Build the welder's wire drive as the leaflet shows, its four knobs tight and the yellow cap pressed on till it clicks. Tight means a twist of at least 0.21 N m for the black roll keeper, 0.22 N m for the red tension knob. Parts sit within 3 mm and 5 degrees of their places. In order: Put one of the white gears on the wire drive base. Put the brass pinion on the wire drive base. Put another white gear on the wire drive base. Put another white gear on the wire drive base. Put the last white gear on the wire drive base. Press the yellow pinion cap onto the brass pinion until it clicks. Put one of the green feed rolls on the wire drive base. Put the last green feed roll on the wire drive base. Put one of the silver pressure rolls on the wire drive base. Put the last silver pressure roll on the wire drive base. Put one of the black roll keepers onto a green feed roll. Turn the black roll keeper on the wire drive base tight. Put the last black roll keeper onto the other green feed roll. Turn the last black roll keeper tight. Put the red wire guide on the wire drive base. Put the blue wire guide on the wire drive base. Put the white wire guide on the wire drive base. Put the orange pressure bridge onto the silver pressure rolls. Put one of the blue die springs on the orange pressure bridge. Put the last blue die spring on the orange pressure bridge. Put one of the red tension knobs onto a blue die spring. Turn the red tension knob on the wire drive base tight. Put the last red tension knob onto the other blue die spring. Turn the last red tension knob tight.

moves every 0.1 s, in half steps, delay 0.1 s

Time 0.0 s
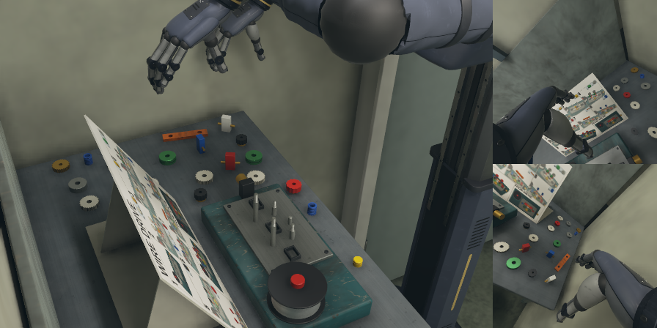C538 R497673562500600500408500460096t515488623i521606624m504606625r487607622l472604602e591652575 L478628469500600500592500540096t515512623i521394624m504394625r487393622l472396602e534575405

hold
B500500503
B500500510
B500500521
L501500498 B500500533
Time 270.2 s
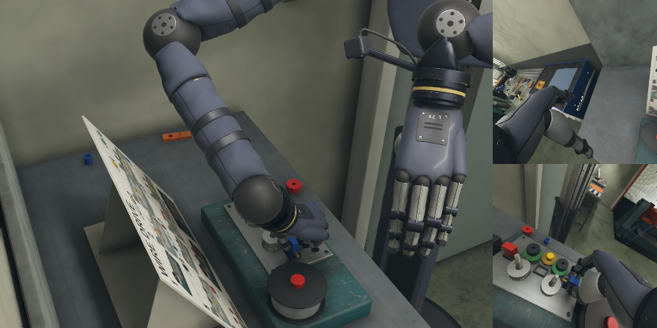C538 R523697438490598518590501544011t515533625i523560625m506559625r490543556l478542551e471614474 L550628385500600500526500597096t515512623i521394624m504394625r487393622l472396602e635574389

Rt500497500i500504500m500504500
Rt500497500
Rt500497500i500501500m500503500r500498502l500499502
Rr500499504l500499503
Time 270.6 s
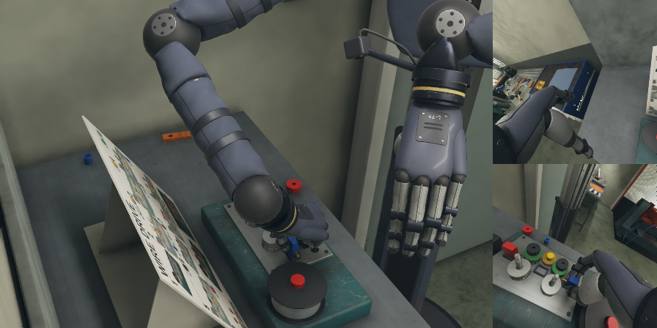C538 R523697438490598518590501544018t515530625i524564625m506564626r490543556l478542551e471614474 L550628385500600500526500597096t515512623i521394624m504394625r487393622l472396602e635574389

Ri500501500r500498507l501497504
Rl501499505
Rr500500504
Rr500500502l500500503
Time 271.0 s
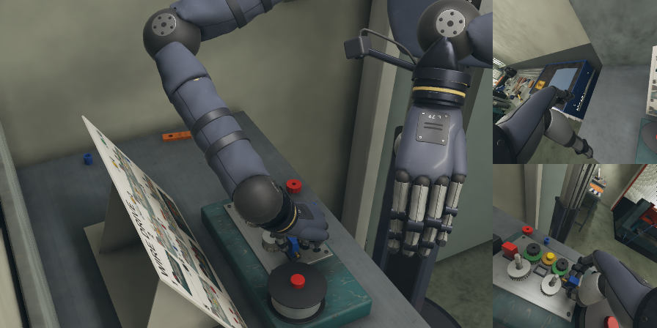C538 R523697438490598518590501544020t515529624i524565625m506565625r490541563l479539556e471614474 L550628385500600500526500597096t515512623i521394624m504394625r487393622l472396602e635574389

Rr500500502
Rl500500502
Rr500499501
R500494500r500499501
R500482500
R500474500
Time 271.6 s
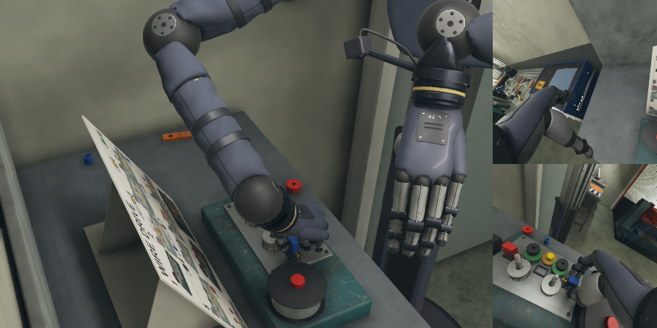C538 R523697438490598518590501544021t515529624i524565625m506565625r490540565l478539559e471614474 L550628385500600500526500597096t515512623i521394624m504394625r487393622l472396602e635574389

R501476502
R500484500
R500494500
hold
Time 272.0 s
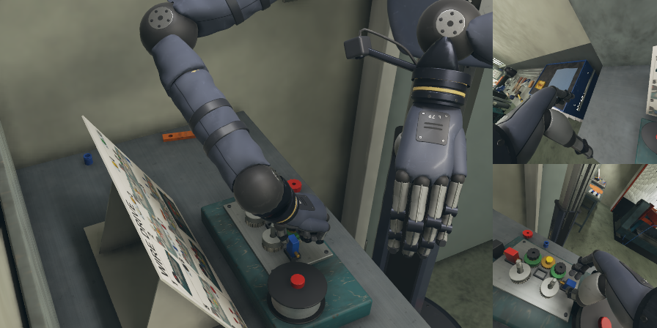C538 R523692439490598518590501544021t515529624i524565625m506565625r490540566l478539559e470612475 L550628385500600500526500597096t515512623i521394624m504394625r487393622l472396602e635574389

hold
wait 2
Rt500495501i500506502m500496498
Rt500483502i498519503m499485486
Rt500469501i497531501m499479468
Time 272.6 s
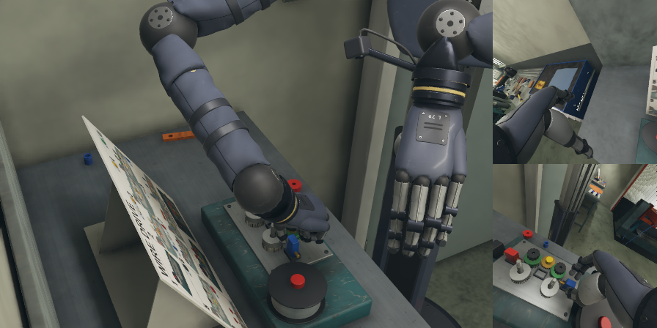C538 R523692439490598518590501544022t515528625i524566626m506564625r490540566l478539559e470612475 L550628385500600500526500597096t515512623i521394624m504394625r487393622l472396602e635574389

Rt500466498i494532497m500486460
Rt500475496i494522495m501494466
Ri495510497m501500482
Rm501500492
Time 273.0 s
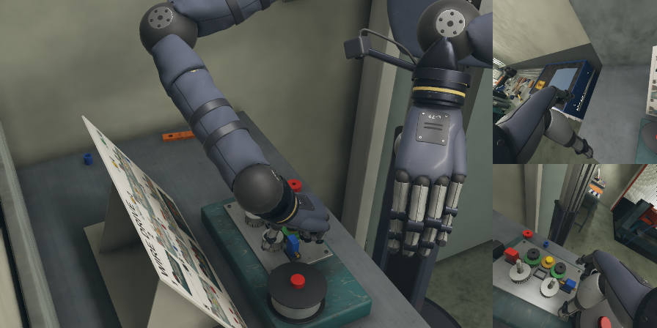C538 R523692438490598518590501544067t515491624i517603625m506544579r490540566l478539559e470612475 L550628385500600500526500597096t515512623i521394624m504394625r487393622l472396602e635574389

Rm500500497
hold
hold
R498482505500498500500t500512502i499494502
R497464514t500517502i499489502
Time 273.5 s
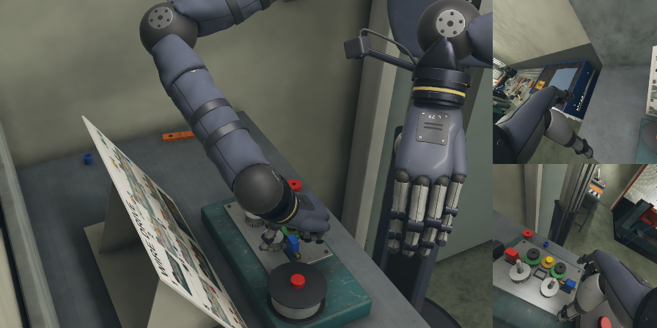C538 R523692438490598518590501544071t515488623i515605624m506544574r490540566l478539559e470612475 L550628385500600500526500597096t515512623i521394624m504394625r487393622l472396602e635574389

R492454533497494499500t501516501i500489501
R485454555497488499500t500511500i500489500
R479456577497484499500t500511500i500491500
R476460591497482497500t500514500i500489500
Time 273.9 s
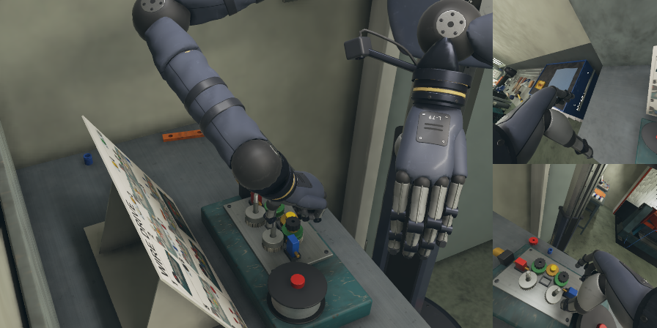C538 R521683445489598516587501549047t515506625i515592626m506544574r490540566l478539559e466607481 L550628385500600500526500597096t515512623i521394624m504394625r487393622l472396602e635574389

R473468601497480497500t500513500i500489500
R472476603497478497500t500510500i500490500
R470482604499478496500t500507500i500488500
R471488606499478496500t500501500i500494500
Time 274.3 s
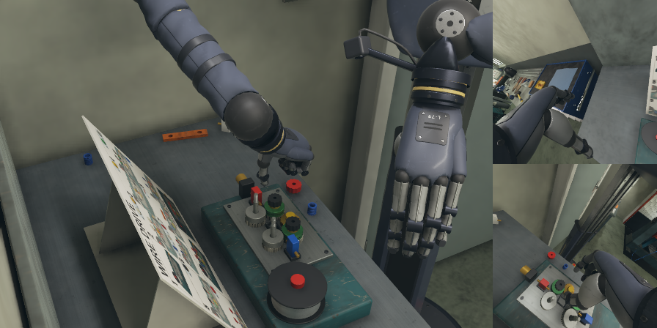C538 R515676465489599511579502561025t515521625i515579626m506544574r490540566l478539559e461597499 L550628385500600500526500597096t515512623i521394624m504394625r487393622l472396602e635574389

R473492605499478496500t500502500i500493500
R473496605496478495500t500503499i500495499
R471500606496480495500t500502500i500497500
R471504606499480496500i500499500
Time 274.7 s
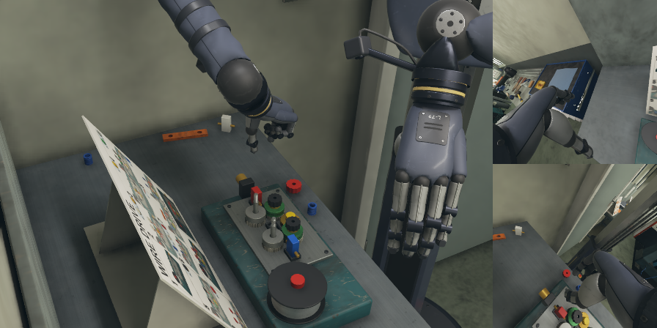C538 R509675488491599507568501573017t515524625i515570626m506544574r490540566l478539559e461584516 L550628385500600500526500597096t515512623i521394624m504394625r487393622l472396602e635574389

R470508604499478496500e521444558
R470512604498478494500
R471518602498478494500
R472522603499478496500
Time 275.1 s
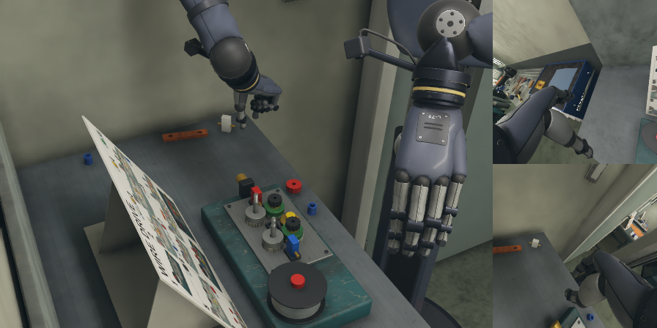C538 R503676510493600503556501583016t515525625i515569626m506544574r490540566l478539559e465571529 L550628385500600500526500597096t515512623i521394624m504394625r487393622l472396602e635574389

R471526602499480496500
R470530600499480496500
R472538597499480496500
R475544594500480496500e493514494
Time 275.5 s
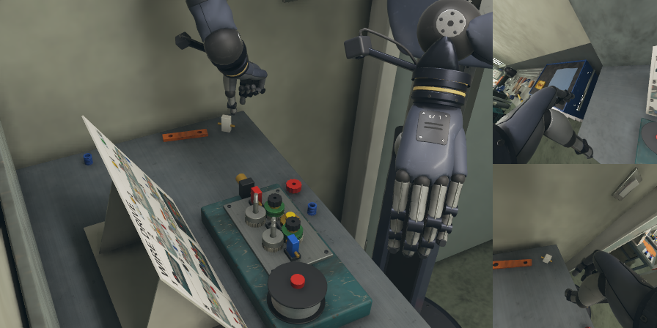C538 R497681529496600501544501590016t515525625i515569626m506544574r490540566l478539559e468564531 L550628385500600500526500597096t515512623i521394624m504394625r487393622l472396602e635574389

R476550587500482496500
R477554573499484496500
R483552556499488498500
R491548536499492498500
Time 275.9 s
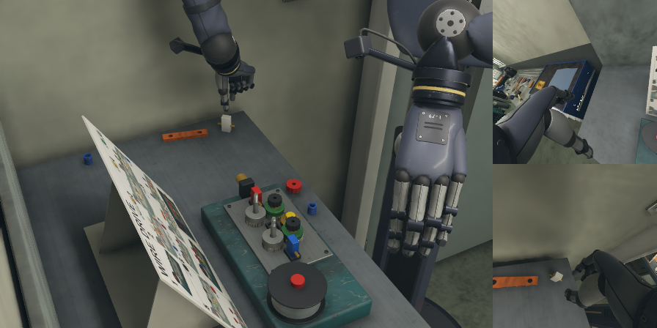C538 R491693550499600500530501595016t515525625i515569626m506544574r490540566l478539559e465570528 L550628385500600500526500597096t515512623i521394624m504394625r487393622l472396602e635574389

R497538520
R499528509502498499500
hold
R500504500
